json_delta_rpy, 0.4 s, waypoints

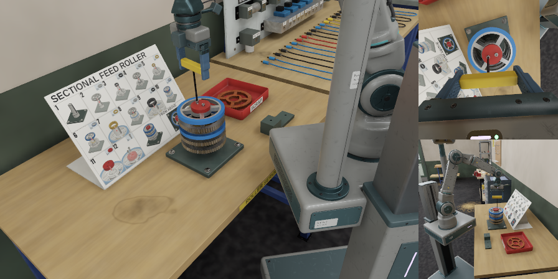R 271 408 285, 0 0 -100, -83 -56 1, 89. Base. Camera -597 429 682, 80 -4 -59, -11 -99 -7

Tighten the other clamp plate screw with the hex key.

{"arm": {"position": {"x": -1.0, "y": -0.3, "z": -2.2}, "rotation": {"roll": 0.0, "pitch": -0.2, "yaw": -28.9}, "grip": 0.72}}
